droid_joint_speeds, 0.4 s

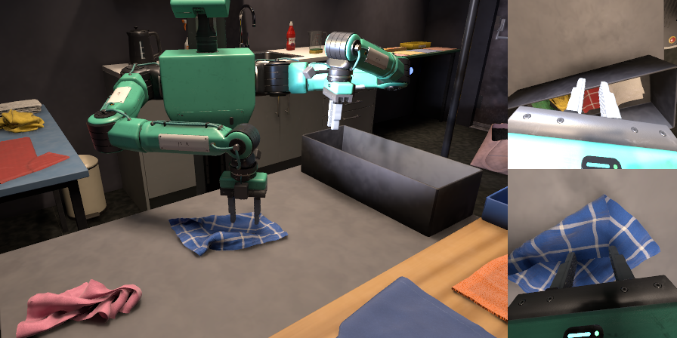R joints 83 4 -85 73 82 -92 -97, 624 79 37, 0 0 -100, 25 97 0, 50. L joints 101 70 -78 119 106 -105 -37, 460 348 226, 1 -5 -100, -100 -2 -1, 22. Torso joints 449. Base. Camera 1457 23 534, -91 9 -40, 10 99 -2

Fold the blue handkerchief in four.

[-0.01, 0.01, 0.00, 0.01, 0.00, 0.01, -0.02, 0.54, 0.00, 0.00, 0.00, 0.00, 0.00, 0.00, 0.00, 0.80, 0.000, 0.000, 0.000, 0.000]
